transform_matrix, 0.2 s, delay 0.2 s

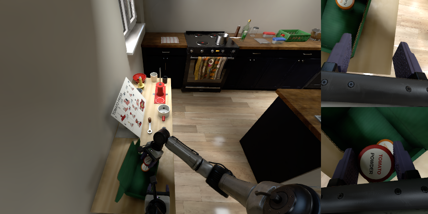R 470 -211 134, 3 63 -78, 100 -5 0, 56. L 320 -149 179, 47 -53 -71, -75 -66 0, 68. Base. Camera 216 -58 865, 49 -50 -72, -71 -70 0
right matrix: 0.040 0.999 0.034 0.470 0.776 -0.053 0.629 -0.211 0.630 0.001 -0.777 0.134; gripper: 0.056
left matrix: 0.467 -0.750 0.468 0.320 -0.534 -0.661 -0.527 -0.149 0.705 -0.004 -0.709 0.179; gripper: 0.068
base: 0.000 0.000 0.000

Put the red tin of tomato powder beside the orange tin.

right matrix: -0.170 0.975 -0.146 0.443 0.747 0.224 0.626 -0.131 0.643 -0.003 -0.766 0.121; gripper: 0.048
